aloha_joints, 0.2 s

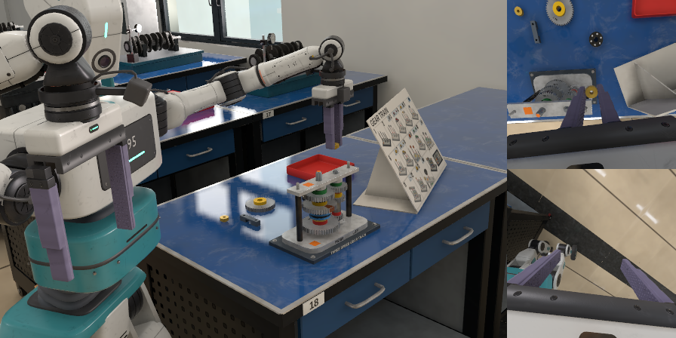R joints -3 121 33 101 -52 108 -152, 332 -384 398, 0 0 -100, 0 -100 0, 128. L joints 85 78 -64 72 -98 109 150, 413 597 221, 0 0 -100, 38 92 0, 24. Torso joints 356. Base. Camera 769 -944 731, -34 88 -34, 94 34 -6
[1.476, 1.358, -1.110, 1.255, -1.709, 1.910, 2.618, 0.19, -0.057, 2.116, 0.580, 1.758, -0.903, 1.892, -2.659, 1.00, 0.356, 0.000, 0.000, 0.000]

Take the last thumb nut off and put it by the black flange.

[1.399, 1.470, -1.128, 1.272, -1.669, 1.824, 2.514, 0.11, -0.057, 2.116, 0.580, 1.759, -0.903, 1.892, -2.659, 1.00, 0.356, 0.000, 0.000, 0.000]
